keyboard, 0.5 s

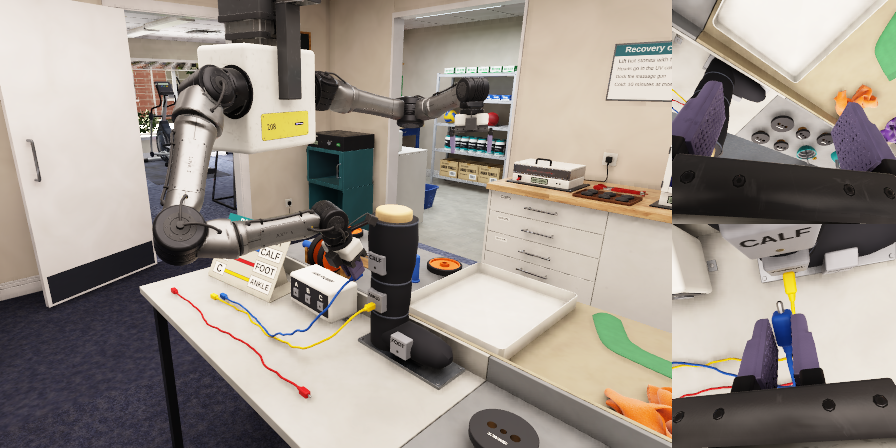R 47 445 1023, 37 87 32, 66 0 -75, 16. L 414 182 1346, 4 100 -9, 94 -7 -32, 94. Base. Camera 1517, 0 30 95, 100 0 0

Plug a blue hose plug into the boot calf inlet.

R> d24 r7 w12 k10 j12 x16
